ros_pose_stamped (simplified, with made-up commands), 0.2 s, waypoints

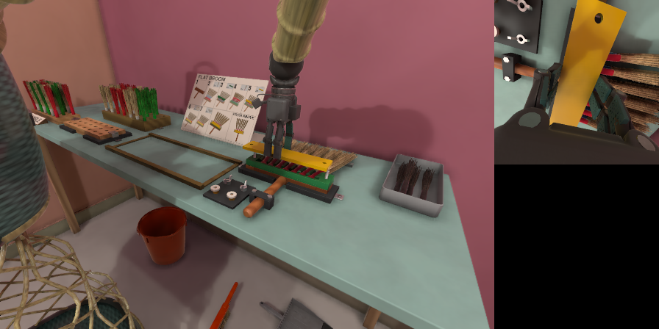R 688 -325 98, 0 0 -100, 98 19 0, 58. Base. Camera 175 -690 355, 65 62 -45, 70 -72 2
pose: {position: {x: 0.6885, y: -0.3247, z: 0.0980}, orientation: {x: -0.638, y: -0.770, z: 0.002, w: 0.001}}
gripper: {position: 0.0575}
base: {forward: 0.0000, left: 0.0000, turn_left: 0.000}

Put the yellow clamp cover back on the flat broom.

pose: {position: {x: 0.6895, y: -0.3231, z: 0.0945}, orientation: {x: -0.639, y: -0.770, z: -0.001, w: 0.000}}
gripper: {position: 0.0496}
